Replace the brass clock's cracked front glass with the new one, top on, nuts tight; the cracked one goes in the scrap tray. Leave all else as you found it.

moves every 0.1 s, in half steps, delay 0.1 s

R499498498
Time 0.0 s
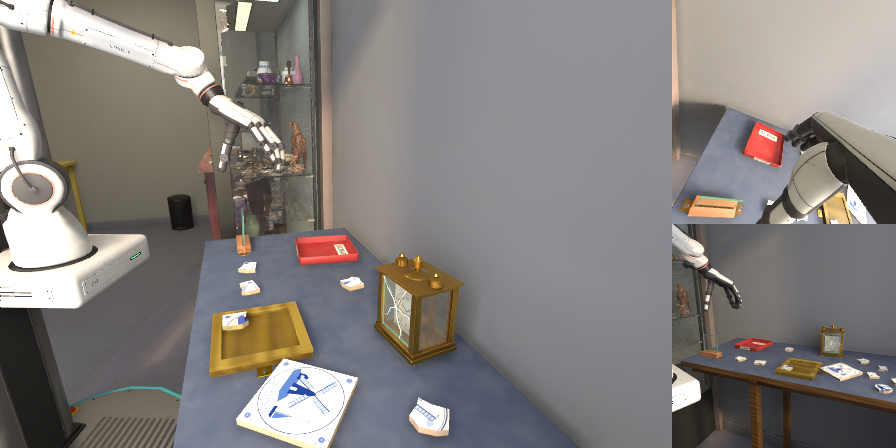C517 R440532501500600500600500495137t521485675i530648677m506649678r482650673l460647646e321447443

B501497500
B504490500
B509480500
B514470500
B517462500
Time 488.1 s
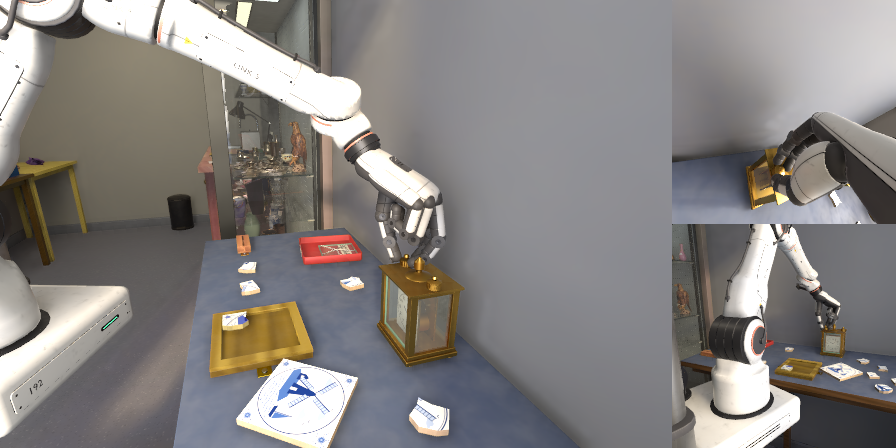C517 R532559399499600500591500457015t522548677i534584678m509584678r486560580l469559572e406460381

R497494497500476500500t500498500i500502500m500502500
R497496497502464499500t500498500i500502500m500502500
R499496498502456499500t500497500i500502500m500503500
R499498498502454499500t500497500i500503500m500504500
R499496498502458499500i500503500r500499501l500499501
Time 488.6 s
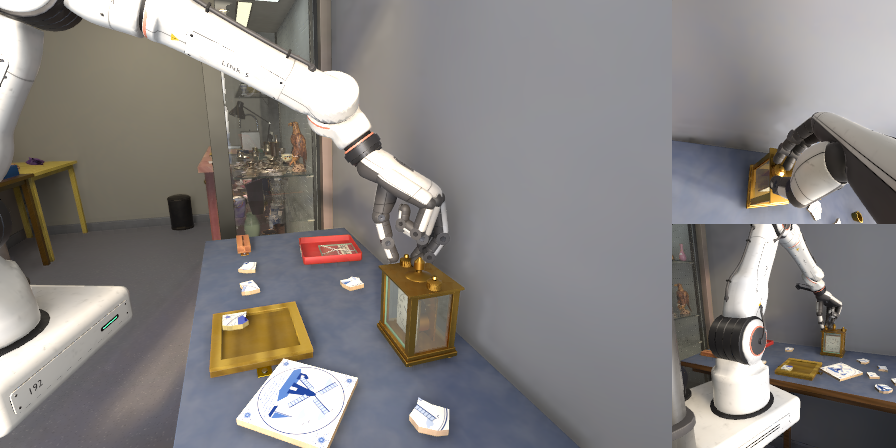C517 R532559398499600499599501486021t522545677i534587678m509588678r486560580l469559572e404458378

R497498497502458499500r500499502l501497504
R497498497504460499500r500498509l501497508
R499498496504460499500r500499507
R499498498502458499500l501500503
R499500498502458499500r500500503l501500502
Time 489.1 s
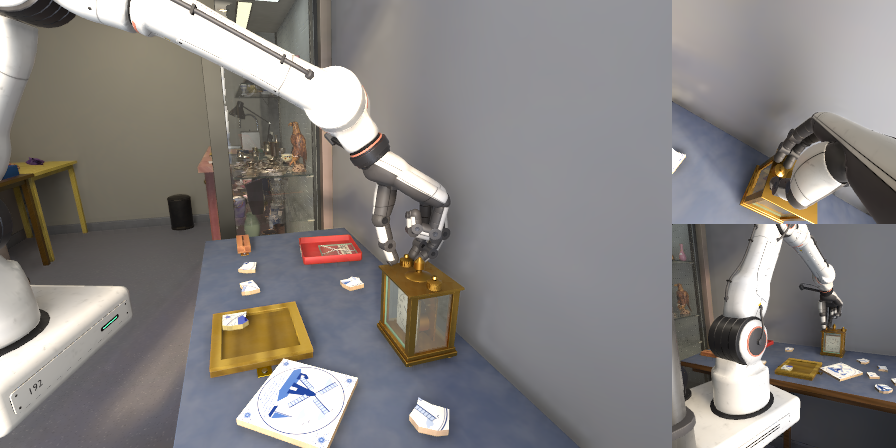C517 R531559398499600499596501528025t522544677i534590678m509590678r486558588l469556580e405458373

R499500498504460499500r500500503l501500502
R499500498504466499500l501499503
R499500498502476499500r500500503l500500503
R498498501503490501500i499500500
Rr500499502
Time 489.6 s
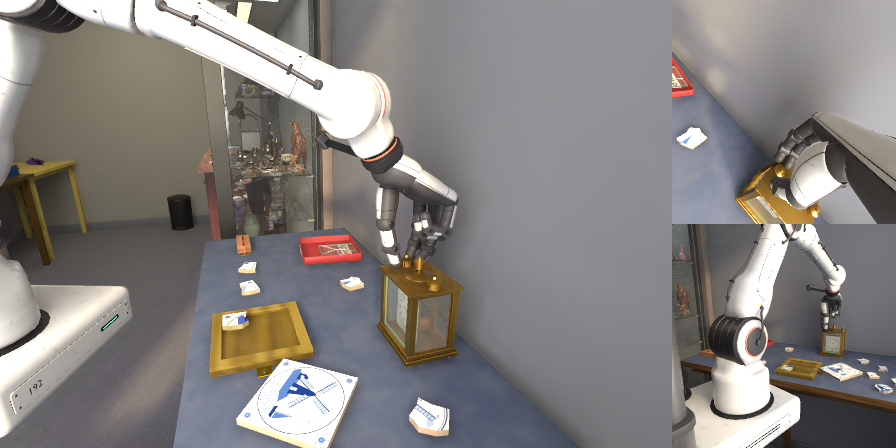C517 R532559398500600499585500552025t522544677i534589678m509590678r486558592l470555584e409460371

hold
Rr500499501
Rt499505500i500495500m500495500
Ri500494500m500494500
Rt500505500i500494500m500494500
R499500496500502500500t500500499i500494500m500494500
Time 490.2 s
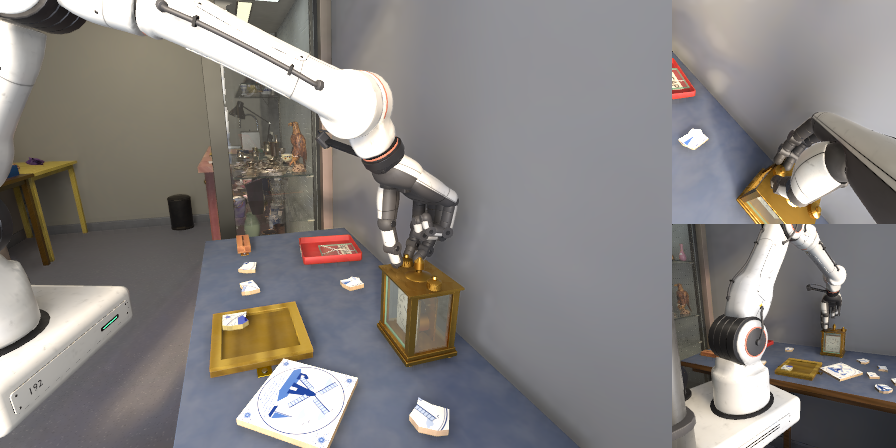C517 R532559398500600500585500552017t521547677i533585678m509586678r486557594l469556584e409460371

Ri500494499m500499499
R497500499t500506499i500497499m499497499
Rt501512497i499496498m499495497r500501496l501500497
Rt501518496i499494498m499492497r500500496l501501496
R497498497500504500500t501515496m500493497r500500496
R497498499500512500500t501513496r500500496l501501496
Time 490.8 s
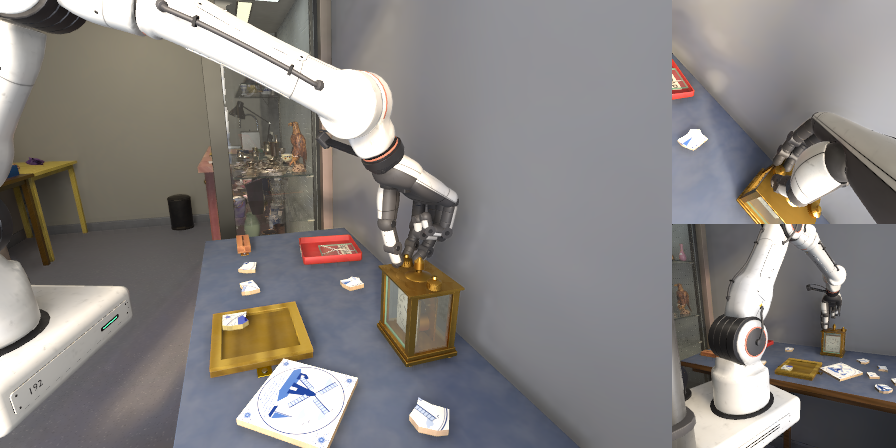C517 R532559398500600500586500551013t522549676i534582678m509584678r486557590l470556581e409460371

R497500499499522498500t501513496i498493497r500500496
R497500499499532498500t501514496i498493497r500501496l501501497
R497500499498538501500m499492497r500501496l500501497
R497500499498540501500r500501496l500501497
R497500499498540501500r500501496l500501497
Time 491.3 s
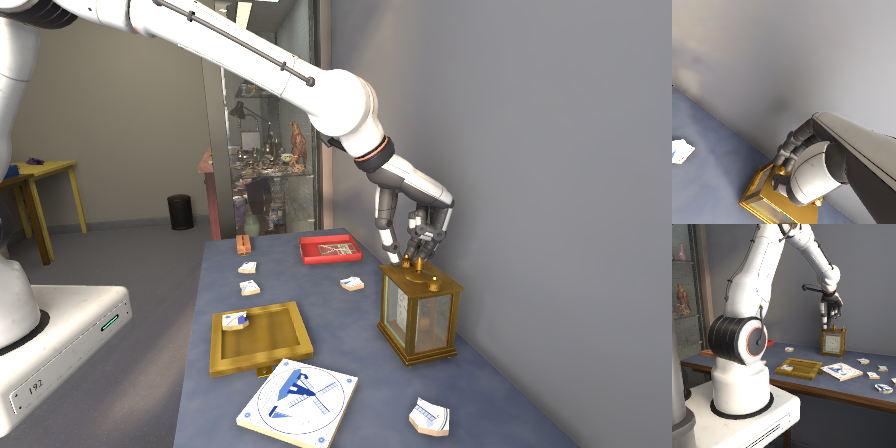C517 R532559398500600500595500530013t521549676i534582678m509584678r486558585l470558577e406458373

R497500499500540500500
R496500499499540498500r499502498l500501498
R496500499497542499500
R497500499498546501500
R497500499498544501500r500502498l500500499
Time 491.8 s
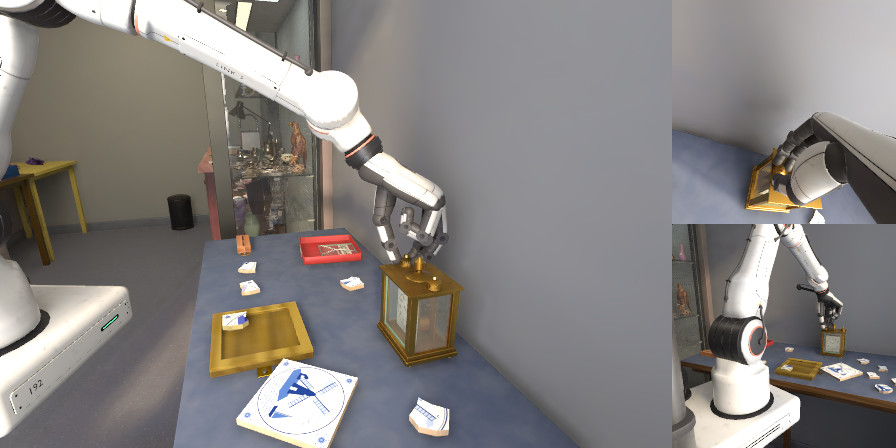C517 R532559399500600501599500488013t521550676i534582678m508584678r486560581l469559573e404458378

R497500497498540501500
R497498497498534501500
R497498497498526501500
R497498497498516501500
hold
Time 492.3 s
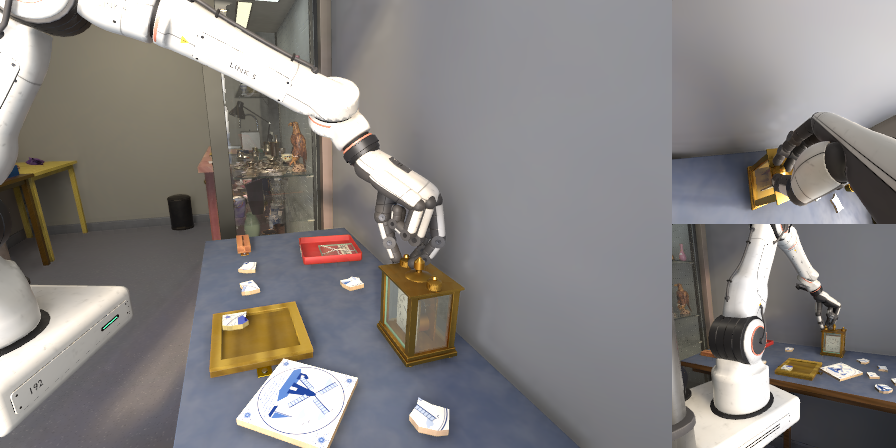C517 R531559399500600500591500458013t521550676i534582678m508584678r486561579l469559572e406459381

hold
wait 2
Rt501510497i499495498m500494497
R497496499500496500500t500503499i500498499m500498499
R497494499500488500500t500499500i500501500m500501500
R497494499502478499500t500499500i500502500m500501500
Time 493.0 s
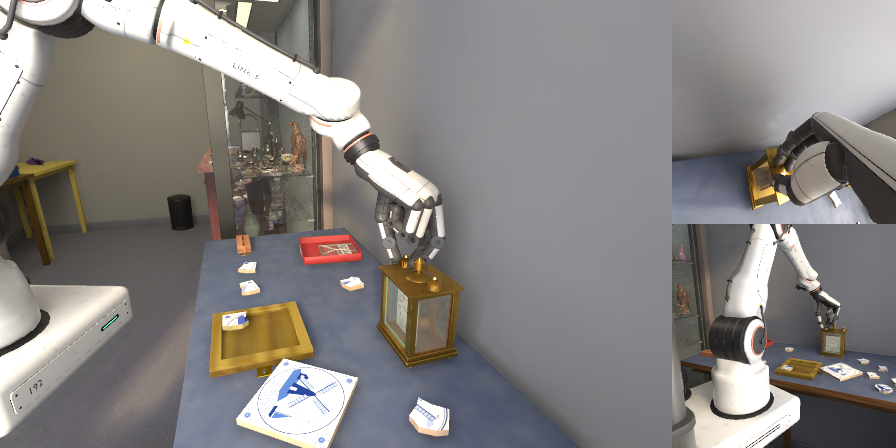C517 R531559399500600500591500458014t520549676i534582678m508585678r486561579l469559572e406460381

R497494499502466499500t500498500i500502500m500502500
R497496497502458499500t500498500i500502500m500502500
R497498499502456499500t500495500i500505500m500505500r500499502l500499502
R499498498502456499500t501496500m500504499r500498506l501498505
R497498497502458499500m500502499r500495507l502496506
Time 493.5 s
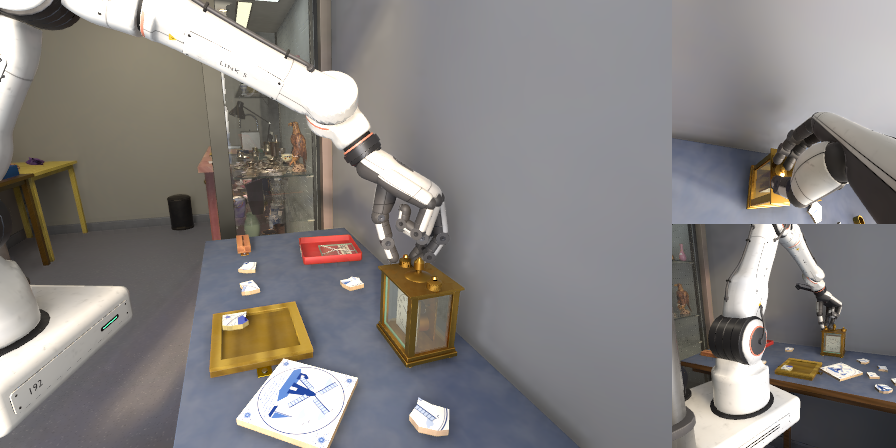C517 R531559399499600499600501493023t520544676i534587678m508590679r486560580l468559573e404458376

R497500497502460499500r500498508l501498507
R499500498502464499500
R499500498502470499500r500500506l500500505
R499500498504480499500i499500500r500500503l501500502
R497500499504490501500r500500503l501500503
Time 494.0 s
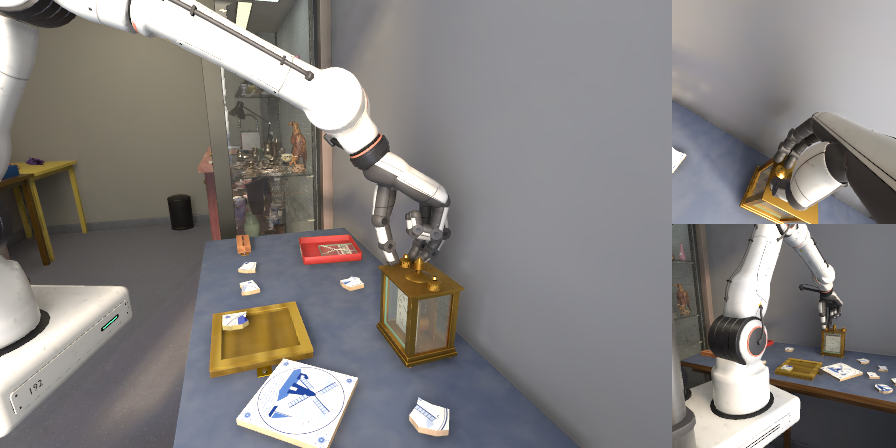C517 R531559398500600499597500524026t521543676i534589678m508591678r486558590l469556581e405458374

Rr500500502
R497498499500500500500
hold
hold
Rt500504500i500496500m500496500
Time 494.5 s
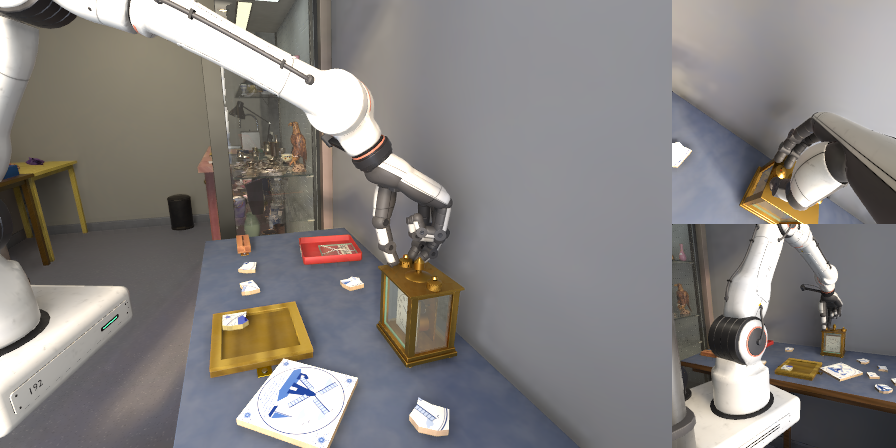C517 R531559399500600500596500529026t521543676i533589678m508591678r486557594l470556584e405458373

R497498499500502500500m500495500
Rt500504500i500495500
Rt500504500i500495500m501495500
Rt500501500m501495500
Rt500499500i500495500m501500500
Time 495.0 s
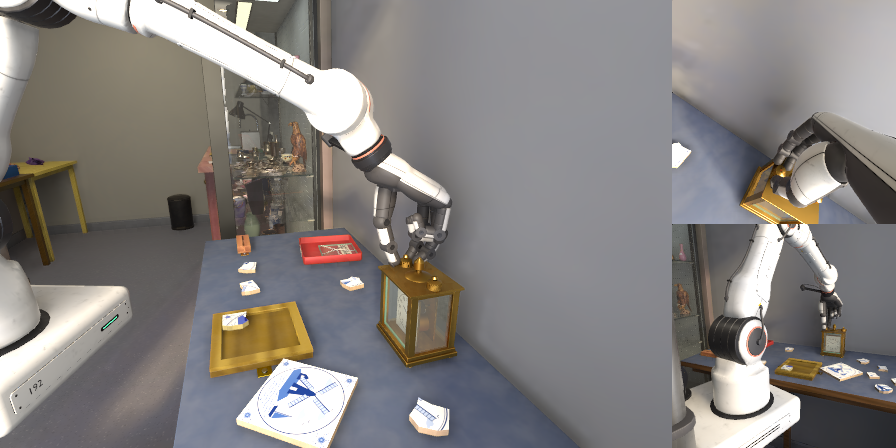C517 R531559399500600500596500528017t522547677i533583678m509585678r486557594l470556584e405458373

Ri500495500m500501499
R497500499500502500500t500504499i500499500m499497499
R497500497500510500500t501510498i499498499m499493498r500500497l500500498
R497500497500518500500t501514496i499495497m499491497r500500496l501500496
R497500497500526500500t501515496i499493497m500491497r500500496
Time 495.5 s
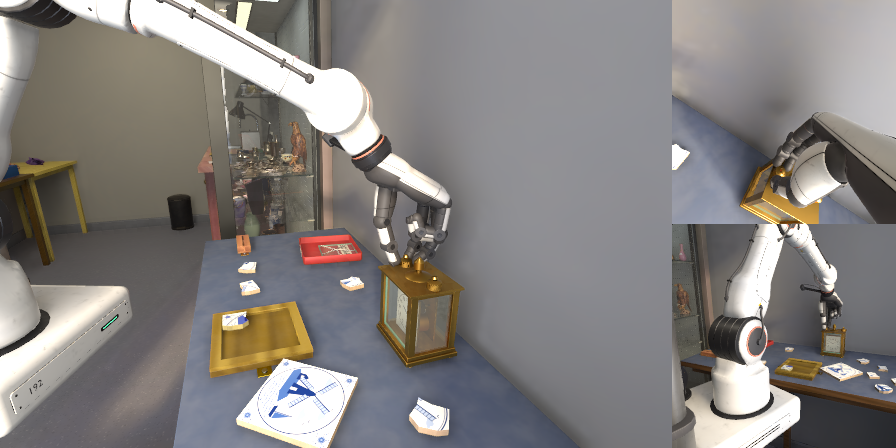C517 R531559398500600500597500523014t522548677i534581678m509585678r486557592l470556583e405458374

R497500499500532500500t501513497m500492497r500500496l501501496
R497500499500538500500t501511497i499495498r500500496l501501496
R497500497498542501500t502512496r500500496
R497500497498542501500t503514496i498495498m499490496r499501496l500501497
R497500497498542501500t504513496r499501496l500501497
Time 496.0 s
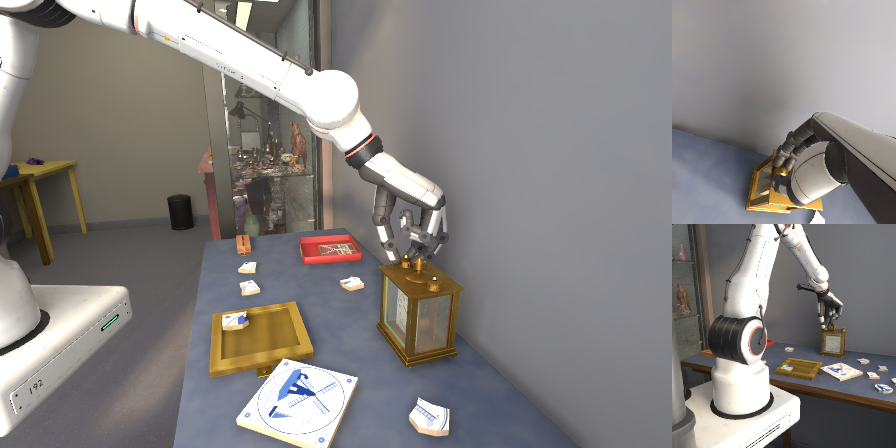C517 R531559399500600501599500490013t519549676i534580677m509585679r486557586l470557577e404458377

R497500497498540501500t505513496r500501496l500501497
R497498497497534499500r500501497l500501497
R497498497498528501500
R497498497500520500500t507514497i499496499r499502498l500501498
R497498497500510500500
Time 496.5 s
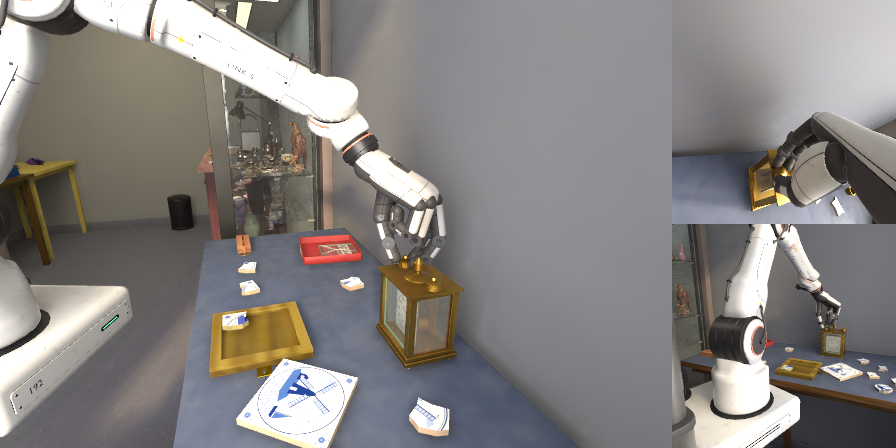C517 R531559399500600500591500460012t518549676i533579677m509585679r486558581l469559573e406459381

hold
Rt508513496m499488495r500502499
hold
hold
Rt502507498i499497499m500495498
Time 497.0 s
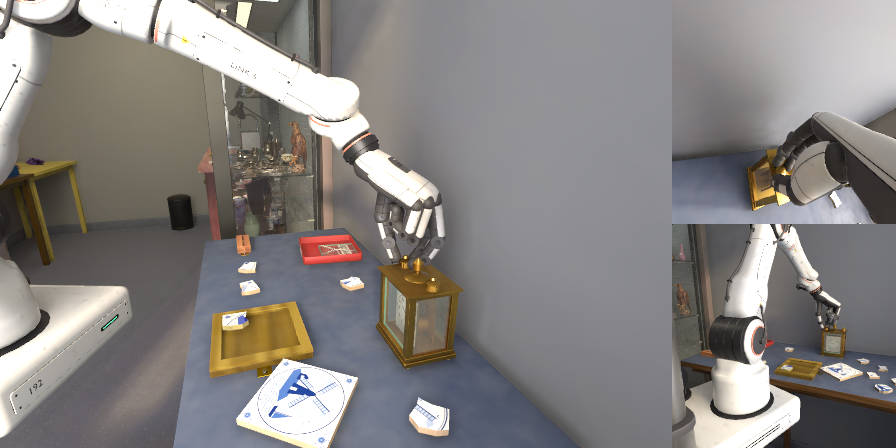C517 R531559398500600500590500457012t521549676i534580678m509585679r486561579l469559572e406459381

R497496499500498500500t499500500i500499500m500501500r500499500
R497496499500490500500t500499500i500501500
R497494499500478500500t500499500i500502500m500502500
R497496497500466500500t500498500i500502500m500502500
R495496497502460499500t500497500i500503500m500503500
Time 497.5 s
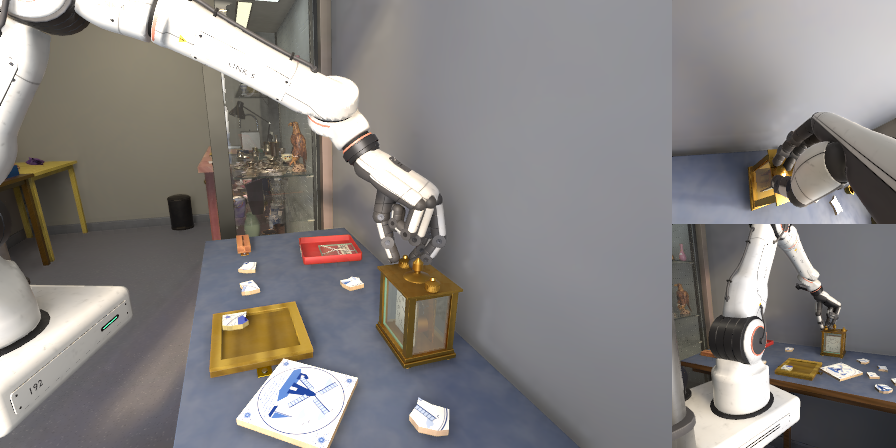C517 R531559398500600500594500466016t520547676i534582678m509587679r486560580l469559572e405459380

R497496497502458499500t501495500i500507500m500504499r500500504l501497503
R496496495502456499500t501497500r500498505l501497508
R499500496502456499500m500501499r500496507l500498506
R499500496502460499500r500498508l500499504
R499500496502464499500m500499500l500500502
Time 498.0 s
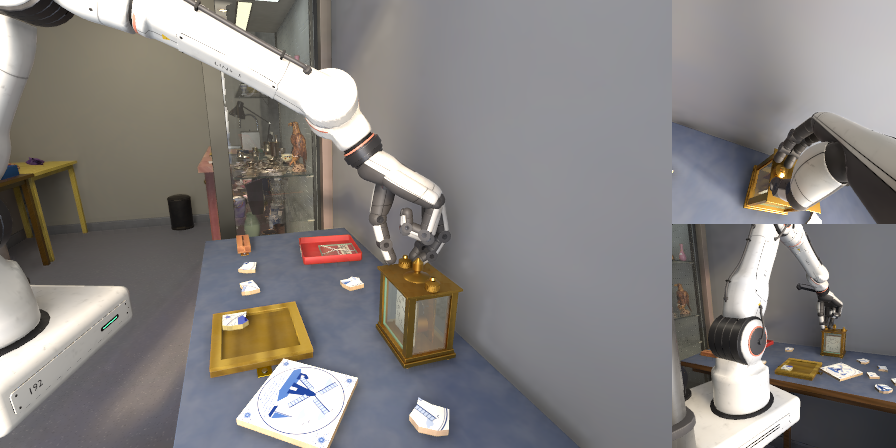C517 R531559398500600499600500505026t521543676i534589678m509591678r486558585l469556578e403457375

R499498496504470499500r500501505l501500502
R499498496504480499500r500500503l501500502
Rr500500503l501500502
Rl500500502
Rl500500503
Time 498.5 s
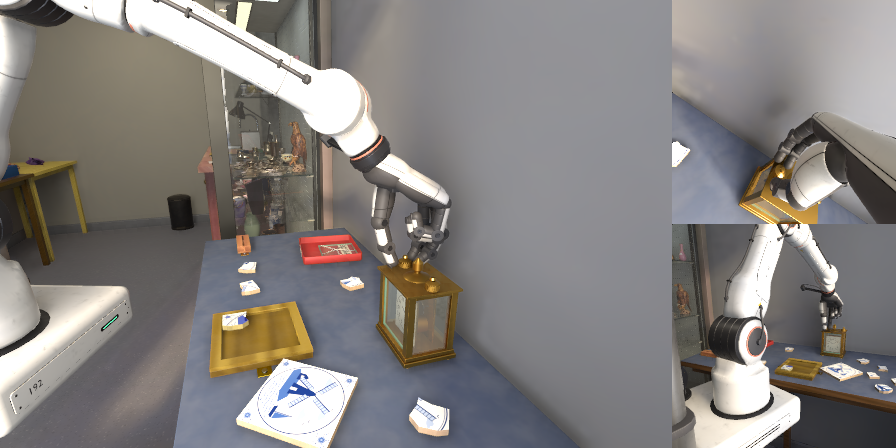C517 R531559398500600500596500527026t521543676i534590678m509590678r486557593l470556582e405458373

hold
Rt500505500i500495500m500495500
hold
Ri500495500m500495500
Rt500504500i500495500m500495500
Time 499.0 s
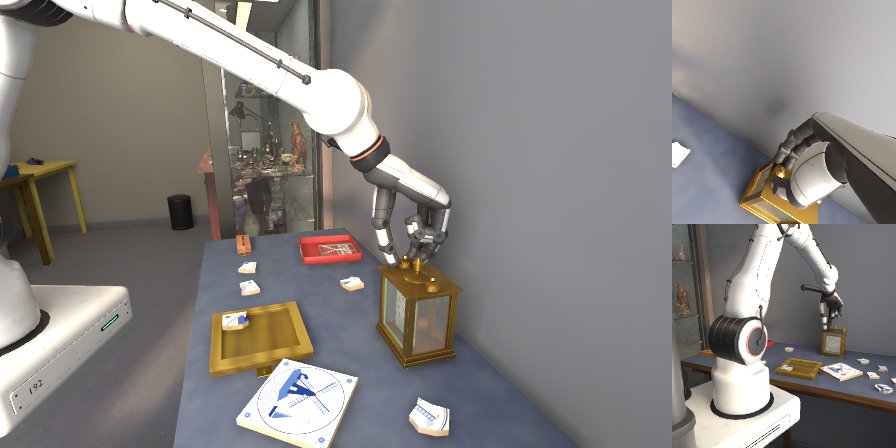C517 R531559398500600500596500527019t521546676i534586678m509586678r486557594l470556584e405458373

R497498499500502500500t500499500i500495500m500499500
Ri500494500
Rt501505499i499498499m500497499r500500499
R497500499t501511497i498496498m500494498r500500496l501500497
R496500499500504500500t502516496i498494497m500492497l501501496
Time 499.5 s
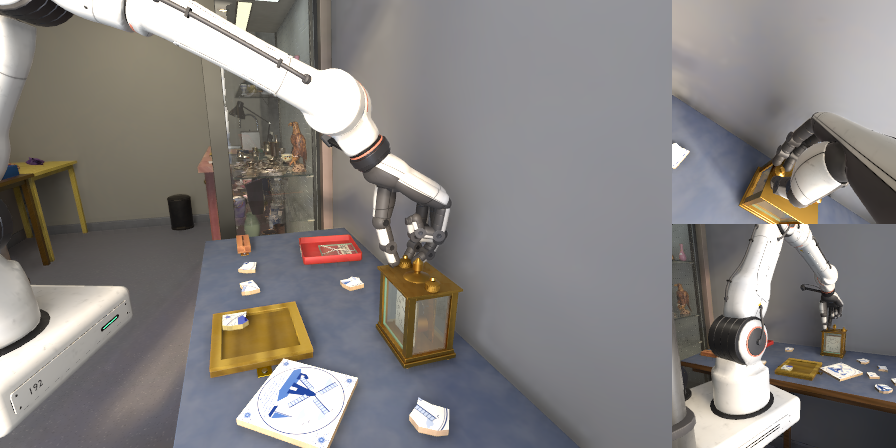C517 R531559398500600500597500526016t521546677i534582679m509585678r486557594l470556584e405458373

R497498499500512500500t501510497i499495498m500494497r500500496
R497498499500520500500r500500496l501501496
R497500499498530501500t501510497r500500496
R498500501498536501500t502509498r499501496l500501497
R497498499500540500500t503511497i499495498m499493497r499501496l500501497
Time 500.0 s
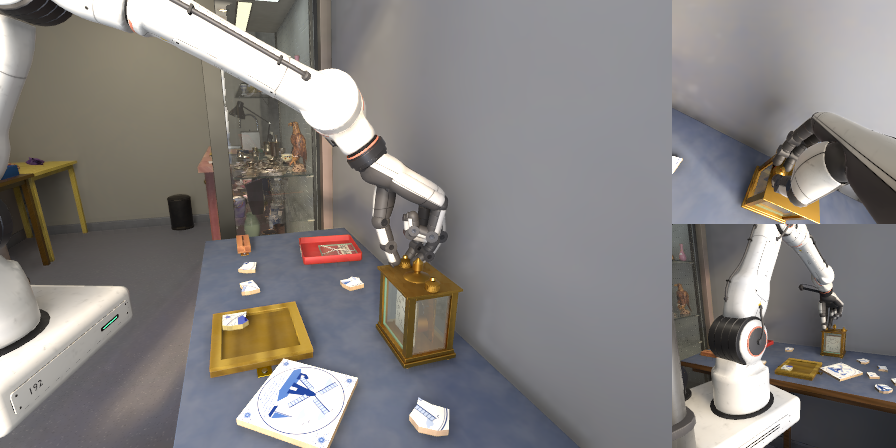C517 R531559398500600500599500512014t520549676i534582678m509584678r486557587l470557578e404457374

R497498499500542500500t504512497i499494498m499492497r500501496l500501497
R497498499498544501500t505514496m499491496r500501496l500501497
R497498499498542501500r500501497l500501497
R497498499497536499500m500490496r499502498
R497498499497530499500t507510498i498495499m500492497r499502498
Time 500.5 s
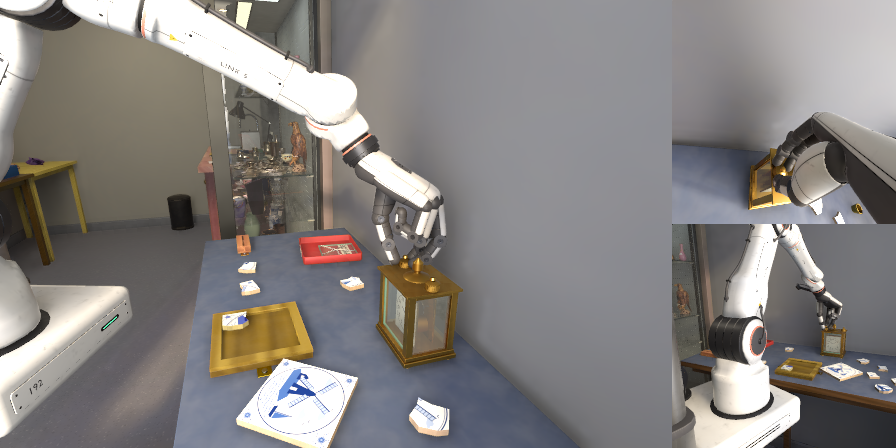C517 R531559398500600501596501473012t518550676i534581677m508585678r486558581l469559574e404458378

R497498499498524501500t507509498i498496499
R497498499500516500500t507510497i498495498r500502499
Rt508512497m499490496
Rt508513496i498494498
hold
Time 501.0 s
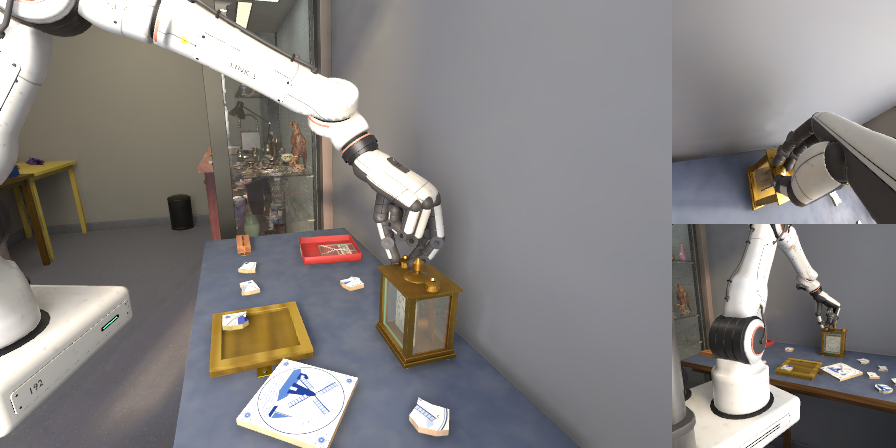C517 R531559398500600500590500456012t518549676i534581677m508585678r486561580l469559573e406459381

Rm500490496
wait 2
Rt505507499i499497499m500494498
R497496497500498500500t500501500i500499500m500499500
R497494497500488500500t500499500i500501500m500501500
R497494497500478500500t500499500i500502500m500501500
R497496497500468500500t501498499i500502499m499502499
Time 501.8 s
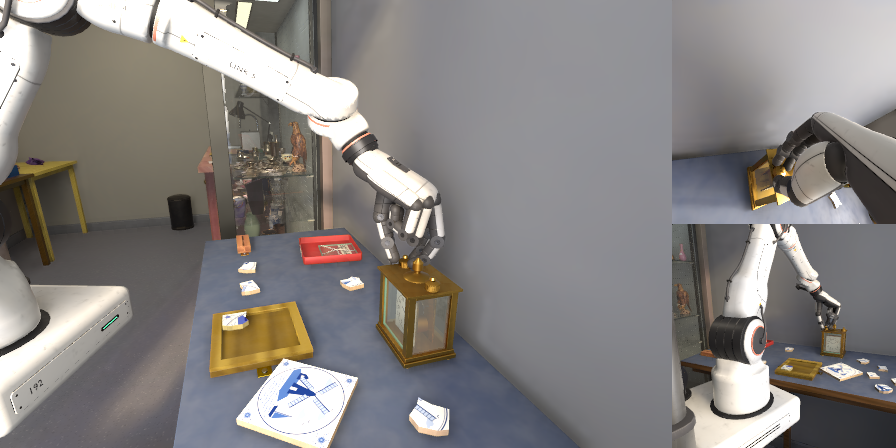C517 R531559398500600500592500462015t518548676i534582678m509587679r486561580l469559573e405458380

R497496497501458502500t500497500i500502500m499502500
R497496499503454501500t501496500i499507500m500504499r500499502l500499502
R499496496502456499500t502497501i499507500r500499505l500499505
R499496496501458497500t503498501i499505500m501501500r500498505l500498504
R499498496504458499500i500501500r500497509l501498507
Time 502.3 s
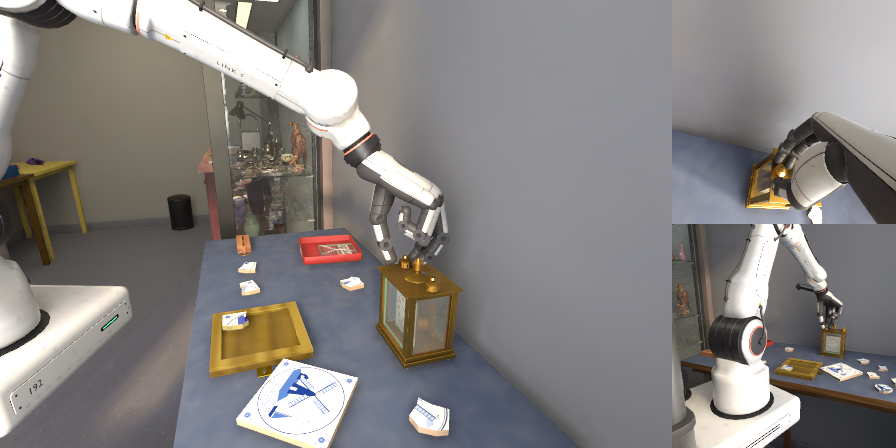C517 R531559398499600499600501499026t519544676i533590678m508591678r486560583l469558576e403457375

R499498498504462499500m500499500r500498507
R501498497503472497500r500501505l500500504
R501498497501480497500r500500503l500500502
Rr500500503l501500502
Rr500499502
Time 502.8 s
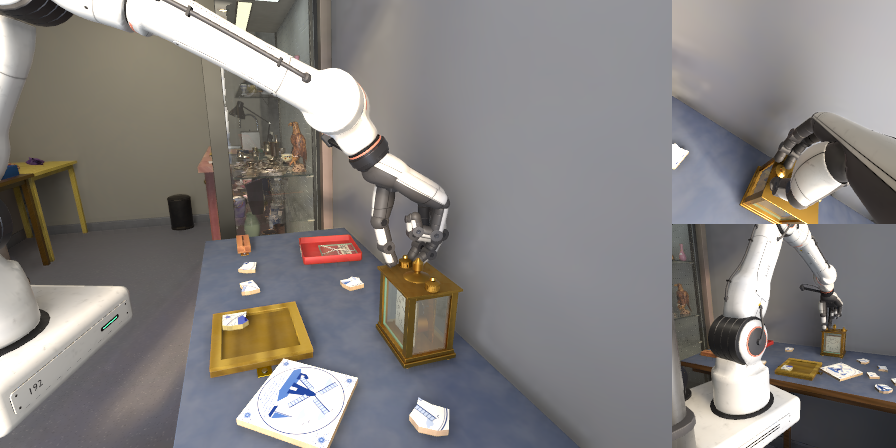C517 R531559398500600499597500526026t521543677i534590678m509590678r486558591l469557582e404458373

Rr500499501l501499502
hold
Rt500506500i500496500m500495500
hold
R497500499t500506500i500495500m500495500
R497500499500502500500t500501500i500495500m500495500
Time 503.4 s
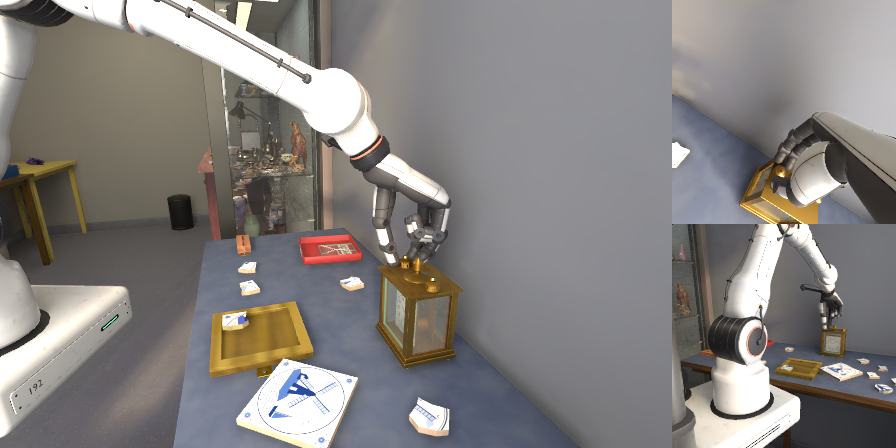C517 R531559398500600500596500526019t521547677i534587678m509586678r486557594l470555584e405458373

Ri500495500m500500499
Rt500500499i500495500m500500499
Rt500503499i500499500m500498499
Rt501509498i499498499m500494499r500500499l500500499
R497500499500504500500t501514497i499496498m500492498r500500496l501500496
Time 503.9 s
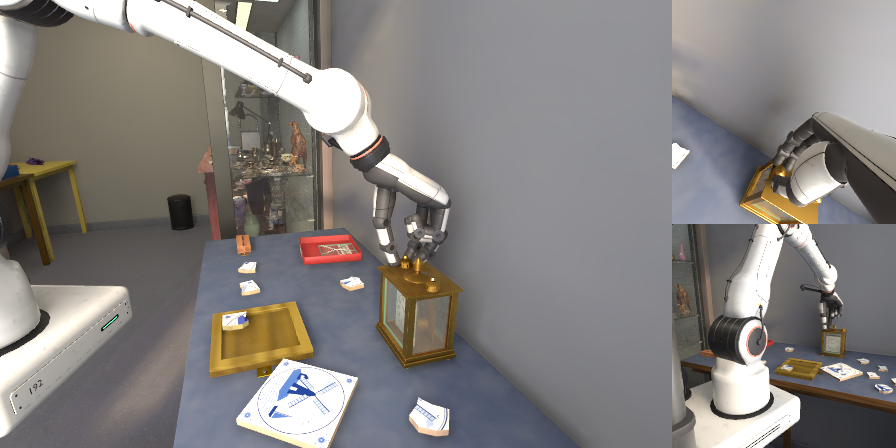C517 R531559398500600500597500526016t521547677i534582678m509586678r486557594l470555584e405458373

R497498499500512500500t502517495i499493497m500491496
R497500499500520500500r500500496l501501496
R497500499500530500500r500500496l501501496
R498500501500536500500r500500496
R497500499500540500500m499490496r500501496l500501497
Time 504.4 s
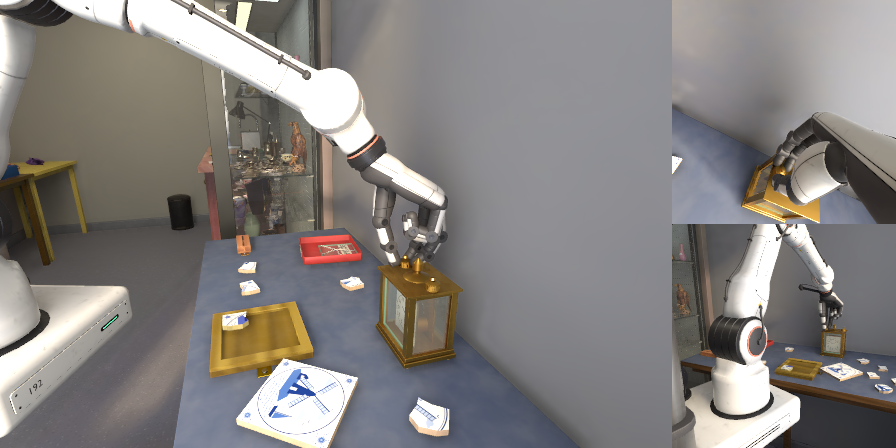C517 R531559398500600500599500511013t520549676i534582677m509585678r486557588l470556579e404457374

R497498499498542501500r499501496l500501497
R497498499498542501500
R497498499497542499500t507515496r499501496l500501497
R497498499497538499500
R497498497498530501500
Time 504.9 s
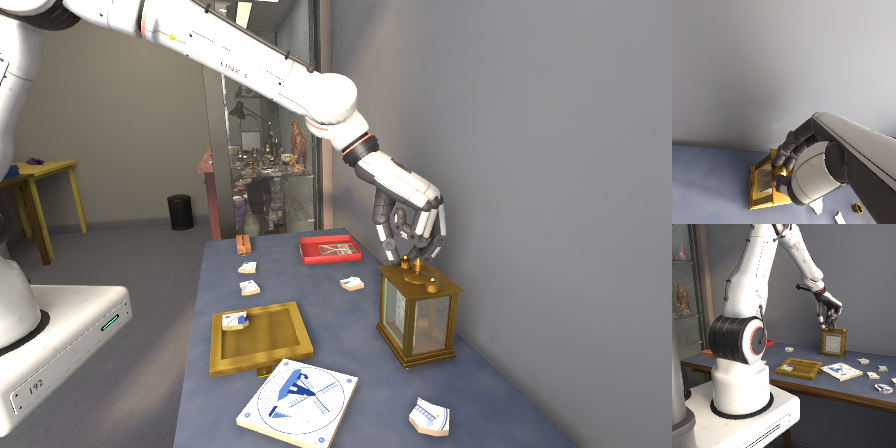C517 R531559398500600501596500473012t517550676i534580677m509586679r486557583l470558575e404458379

R497498499500524500500t508514496i498496499m499488495r500502499l500501499
R497500499500516500500
hold
R497498497498502501500t510514496r500502499
hold
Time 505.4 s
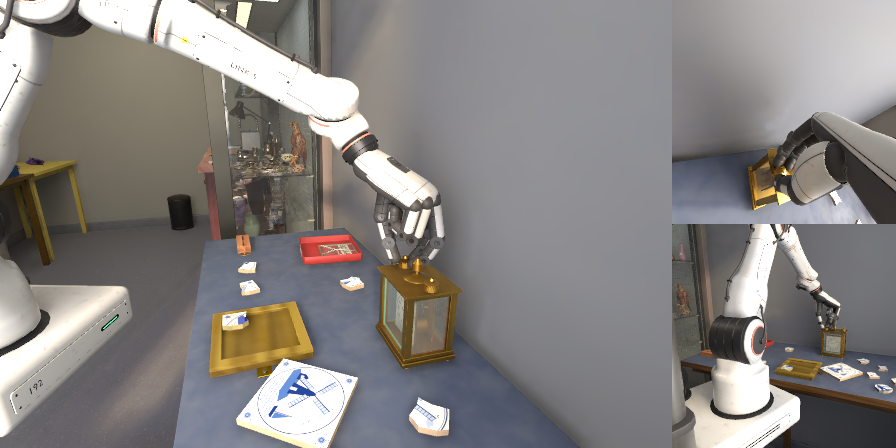C517 R531559398500600500590500456012t517550676i534581677m508586679r486560580l469559573e406459381

hold
R497500499
hold
hold
R497498499t508511497m500490496
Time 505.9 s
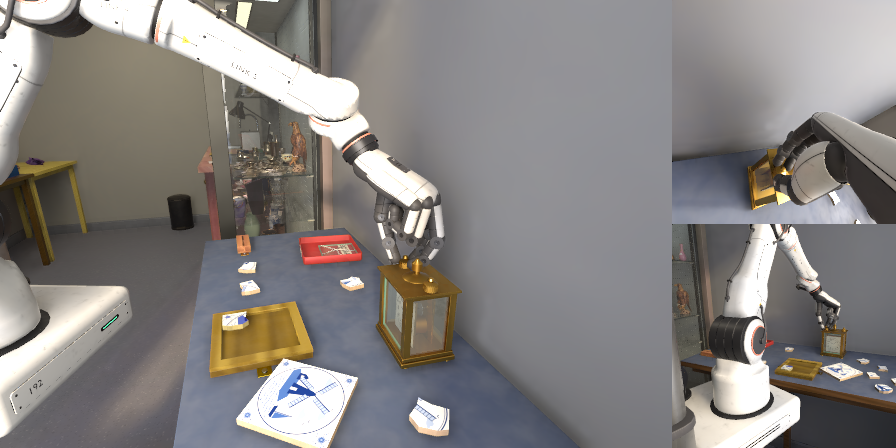C517 R531559398500600500590500456012t518550676i534581678m508586679r486561580l469559573e406459381

Rt503504499i499498499m500496498
Rt500499500i500501500m500501500
Rt500499500
Rt501498500i500502500m500501500
Rt501498500i500503500m500502500
Rt501495500i500506500m500504499r500499501l500499501
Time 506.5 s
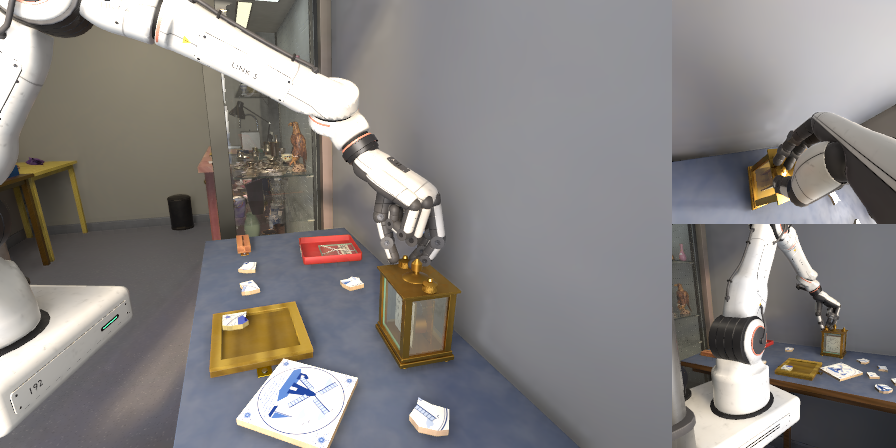C517 R531559398500600500589500455017t518548676i534583678m509588679r486561580l469559573e406459381

Rt502493500i500510500m500507499r500499502l501497504
R497496499t502494500i500507500m500505499r500497509l501496505
R497488499t502497501m500501500r500498506l501498507
R497478499t502499500m500498500
R499462498r500500503l501500503
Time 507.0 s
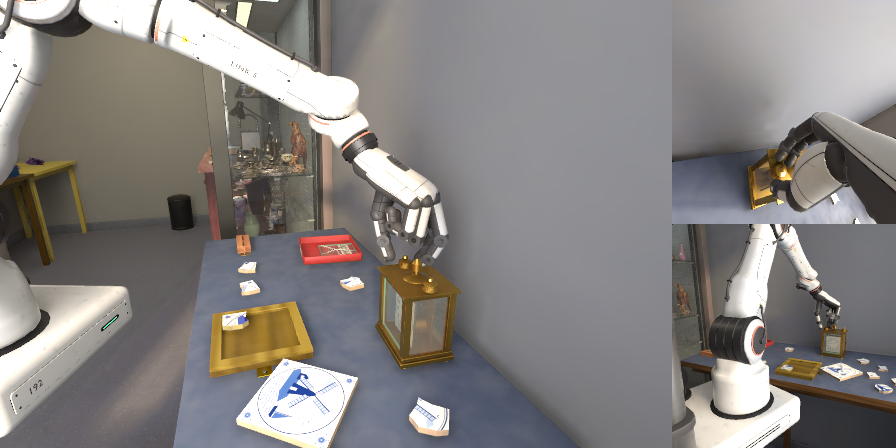C517 R531557398500600500589500455031t520541677i534592678m509593678r486558587l469556580e405459381

R497452499t501500500l501500502
R497456499r500500503l501500503
R497466499r500500503
R499480498r500500503l500500503
Rr500500503
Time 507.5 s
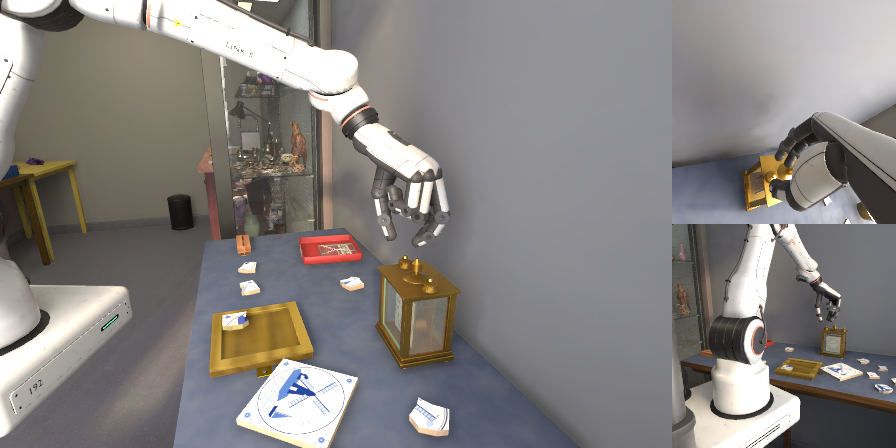C517 R531548398500600500589500455031t521541677i534592678m509592678r486558592l470555584e403458380

Rr500499502
hold
Rt500498500i500502501m500502500
R490494497500498500500t500492500i500507501m500508500
R481490494500494500500t500487500i500513500m500513500
R465480489502486499500t500484500i500516500m500516500
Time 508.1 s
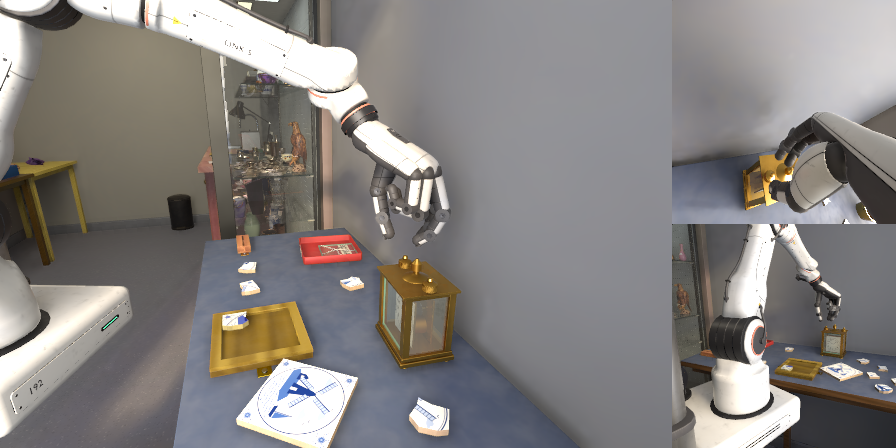C517 R529547398500600499590500457045t521534677i534599678m509600678r486557594l470555585e401457380

R447472486502478499500t500483500i500517500m500517500
R430462481500472500500t500482500i500517500m500517500
R418456477501468502500
R412452477501466502500
R412452477501464502500
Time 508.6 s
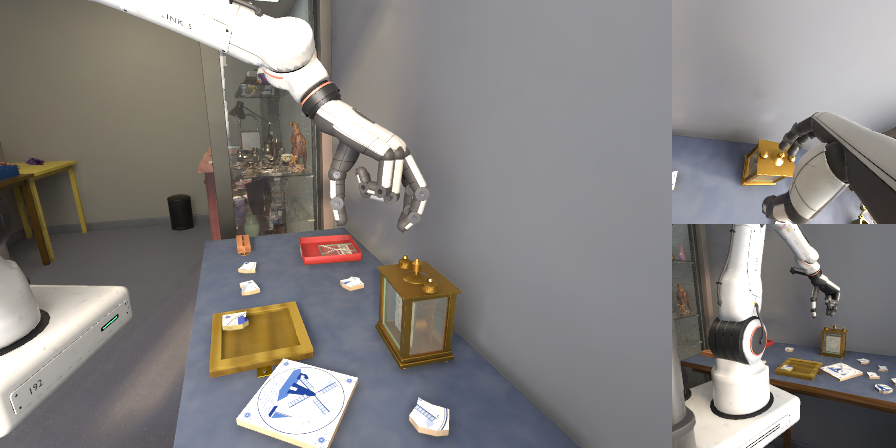C517 R513539394500600500598499480088t521512677i534621678m509621678r486557594l470555585e384450374

R421460480501468502500
R433464483501474502500
R451474487501480504500
R470482491501488504500
R485492494501494502500
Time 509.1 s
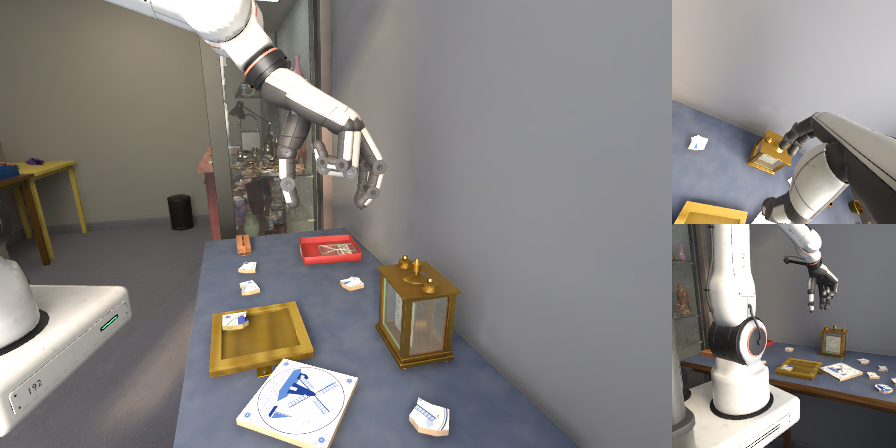C517 R495530390501600499600499504090t521511677i534622678m509622678r486557594l470555585e363447368

R495496497501498502500
hold
hold
hold
hold
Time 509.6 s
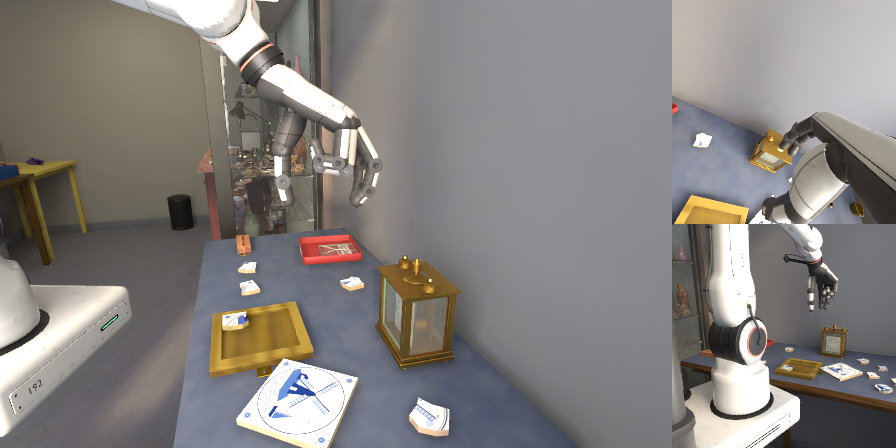C517 R494529389500600500600500506090t521511677i534622678m509622678r486557594l470555585e361447368

hold
hold
hold
hold
hold
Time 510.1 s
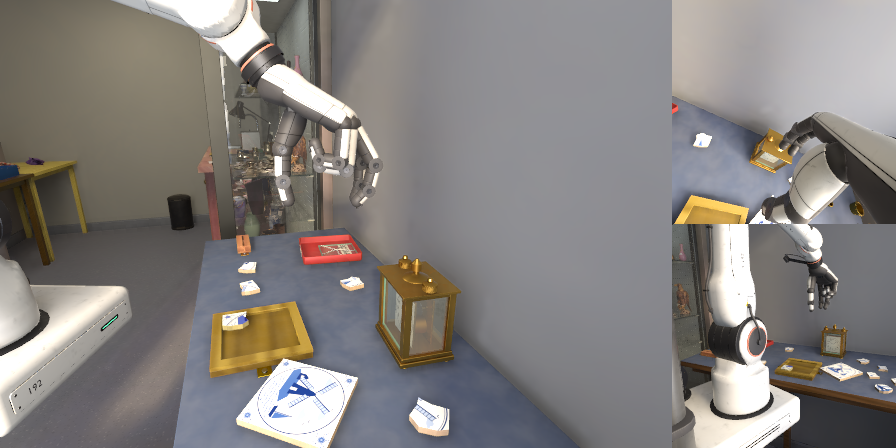C517 R494529389500600500600500506090t521511677i534622678m509622678r486557594l470555585e361447368

hold
hold
hold
hold
hold
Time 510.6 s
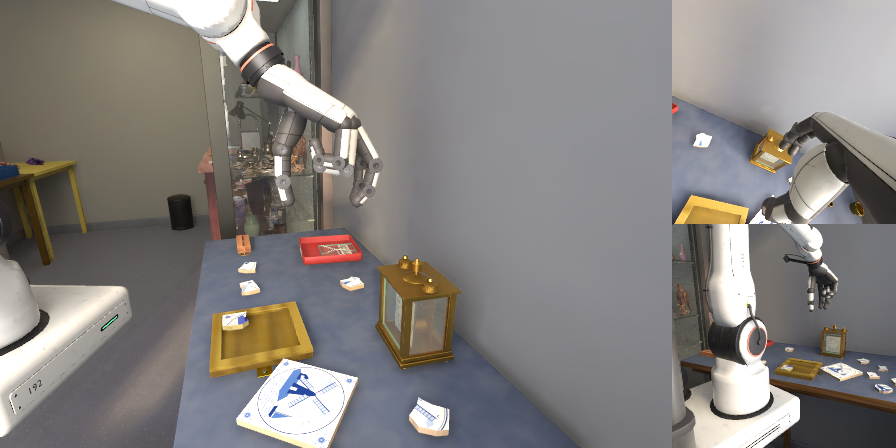C517 R494529389500600500600500506090t521511677i534622678m509622678r486557594l470555585e361447368

done
